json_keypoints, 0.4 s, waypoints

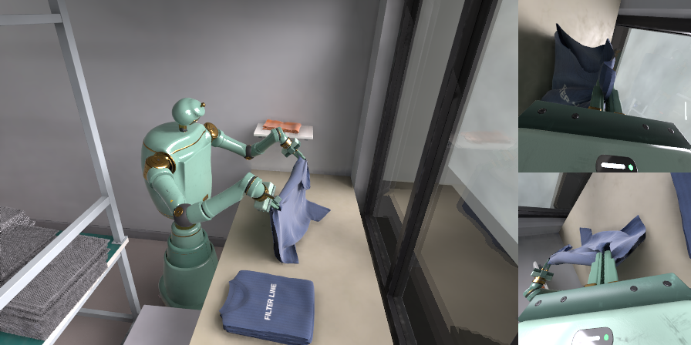R 610 -215 1157, 31 59 -74, -3 -78 -63, 3. L 594 381 1107, 70 18 -69, 67 14 73, 5. Base. Camera 896 -1243 1877, -29 83 -47, 94 33 1
{"right": {"points": [572.6, -286.3, 1246.1, 610.1, -206.3, 1164.0, 609.5, -223.9, 1149.7]}, "left": {"points": [509.8, 359.3, 1189.3, 602.6, 383.1, 1115.9, 585.5, 379.5, 1097.5]}, "base": [0.0, 0.0, 0.000]}

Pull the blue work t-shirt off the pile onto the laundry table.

{"right": {"points": [561.6, -292.3, 1224.4, 582.5, -213.8, 1135.4, 583.1, -231.5, 1122.6]}, "left": {"points": [491.4, 354.8, 1169.2, 581.7, 377.4, 1092.5, 564.5, 373.9, 1075.2]}, "base": [-0.3, -0.2, 0.001]}
